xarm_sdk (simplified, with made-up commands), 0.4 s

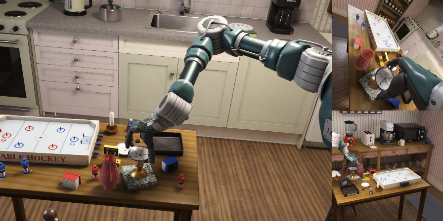R 479 -349 114, 1 0 -100, 44 -90 0, 87, tips 15 -4 125, 24 98 126, 6 97 126, -10 40 66, -21 39 59. Camera 743 473 770, -33 -80 -50, -94 34 7
arm.set_servo_cartesian([479.1, -348.9, 114.2, 179.9, -0.6, 26.0])
arm.set_gripper_position(770)
arm.move_thumb(14.9, -4.5, 124.6)
arm.move_index(23.6, 97.9, 125.7)
arm.move_middle(5.9, 97.1, 125.8)
arm.move_ring(-9.5, 40.0, 65.5)
arm.move_little(-21.4, 39.0, 59.4)

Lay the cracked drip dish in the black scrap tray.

arm.set_servo_cartesian([478.6, -349.3, 111.9, 180.0, -0.6, 26.0])
arm.set_gripper_position(715)
arm.move_thumb(14.9, -0.5, 124.6)
arm.move_index(23.6, 93.9, 125.7)
arm.move_middle(5.9, 93.1, 125.9)
arm.move_ring(-9.5, 40.1, 65.4)
arm.move_little(-21.2, 38.4, 58.8)
